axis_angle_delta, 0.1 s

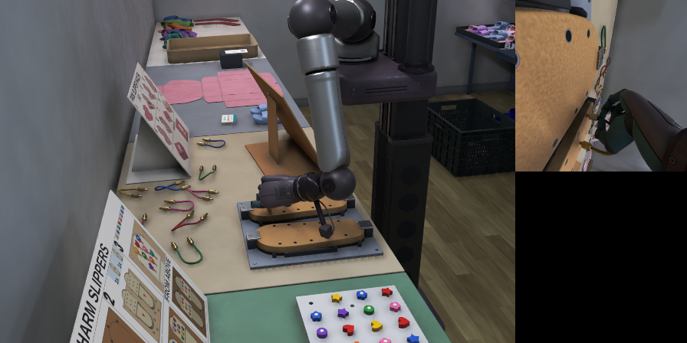R 344 267 61, 9 -86 -50, 100 9 3, 0, tips 18 42 105, 20 56 106, 6 44 65, -10 41 57, -21 41 52. Base. Camera 495 1451 689, -10 -90 -42, -99 13 -4

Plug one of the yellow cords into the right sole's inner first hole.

position: -0.3 0.1 -0.8; rotation: 0.17 0.96 0.23 0.4; thumb: 0.3 1.7 -1.2; index: 0.2 -1.6 -1.0; middle: 0.0 0.1 -0.1; ring: 0.0 0.1 -0.1; little: 0.0 0.1 -0.1
base: 0.0 0.0 0.0
